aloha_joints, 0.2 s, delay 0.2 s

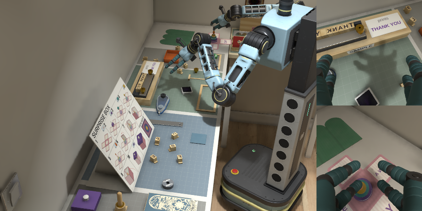R joints 51 60 -62 101 -152 61 -24, 618 -347 99, 71 -21 -67, -28 -96 -1, 26, tips 19 -21 131, 19 21 131, -19 21 131, -19 -20 131. L joints 4 37 -2 137 24 -96 123, 471 291 151, 64 9 -77, 14 -99 0, 112, tips 19 66 131, 19 -66 131, -19 -66 131, -19 66 131. Torso joints 675. Base. Camera -641 1844 1208, 51 -64 -57, -79 -62 0
[0.072, 0.646, -0.031, 2.394, 0.414, -1.680, 2.152, 1.00, 0.019, 0.066, 0.131, 0.019, -0.066, 0.131, -0.019, -0.066, 0.131, -0.019, 0.066, 0.131, 0.886, 1.052, -1.082, 1.767, -2.657, 1.062, -0.412, 0.24, 0.019, -0.021, 0.131, 0.019, 0.021, 0.131, -0.019, 0.021, 0.131, -0.019, -0.020, 0.131, 0.675, 0.000, 0.000, 0.000]

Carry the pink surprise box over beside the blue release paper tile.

[0.070, 0.646, -0.029, 2.400, 0.414, -1.682, 2.153, 1.00, 0.019, 0.066, 0.131, 0.019, -0.066, 0.131, -0.019, -0.066, 0.131, -0.019, 0.066, 0.131, 0.909, 1.000, -1.084, 1.767, -2.674, 1.121, -0.412, 0.23, 0.019, -0.021, 0.131, 0.019, 0.021, 0.131, -0.019, 0.021, 0.131, -0.019, -0.022, 0.131, 0.675, 0.000, 0.000, 0.000]
